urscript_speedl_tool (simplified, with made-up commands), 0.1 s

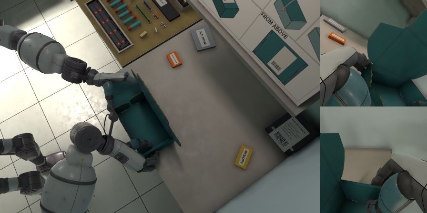R -88 891 147, 48 81 33, 53 4 -85, 19, tips 21 38 153, 30 77 155, 6 78 155. L -171 890 330, 50 36 -79, -84 1 -53, 119, tips 22 18 149, 31 -131 151, 6 -130 155. Base. Camera 934, -6 94 33, 100 6 0

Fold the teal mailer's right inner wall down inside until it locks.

right: speedl(in_tool([0.002, 0.013, -0.001, 0.02, 0.01, 0.02]), a=5)
right: rq_move(223)
right: set_thumb([0.001, 0.010, 0.000])
right: set_index([0.000, 0.000, 0.000])
right: set_middle([0.000, 0.013, -0.005])
left: speedl(in_tool([0.000, 0.000, 0.000, 0.00, 0.00, 0.00]), a=5)
left: rq_move(11)
left: set_thumb([0.000, 0.000, 0.000])
left: set_index([0.000, 0.000, 0.000])
left: set_middle([0.000, 0.000, 0.000])
set_base([0.000, 0.000, 0.00])
